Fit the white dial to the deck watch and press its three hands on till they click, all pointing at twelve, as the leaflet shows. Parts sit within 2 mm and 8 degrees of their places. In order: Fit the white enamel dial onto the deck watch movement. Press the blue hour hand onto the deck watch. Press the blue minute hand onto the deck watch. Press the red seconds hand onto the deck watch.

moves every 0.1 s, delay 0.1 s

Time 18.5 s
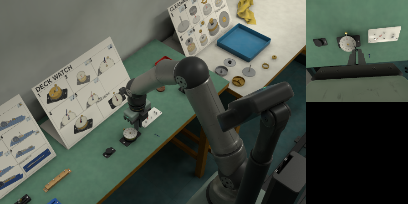C548 R484823507500600500573500569007e528701460

R492506496500518501500
R499507499500509501500
R500508500
R500505500
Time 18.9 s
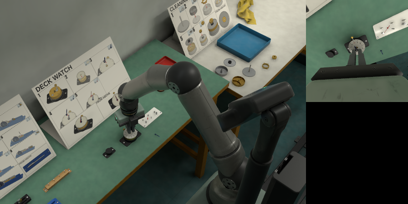C548 R478825504500600500589500546007e523703458

R500501500500500500500
hold
R500500500
hold
hold
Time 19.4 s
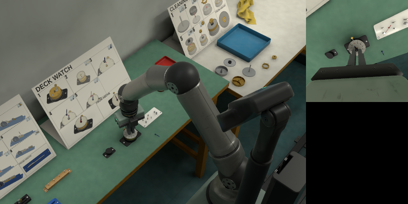C548 R478827504500600500589500546007e523704458

hold
R500502500500501500500
R500504500
R500504500
R500503500
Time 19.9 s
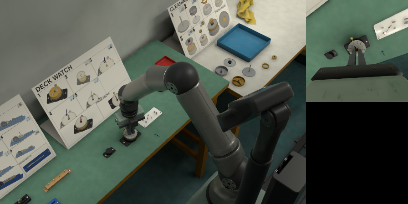C548 R478828504500600500589500545007e522704459

R500503500
R500503500
R500503500
R500503500
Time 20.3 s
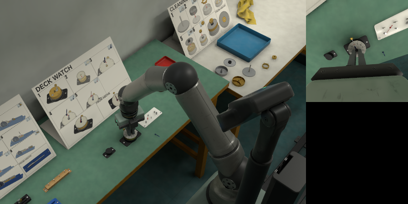C548 R478829504500600500589500545007e522705459

R500504500
R500505500
R500507500
R500508500
R500509500
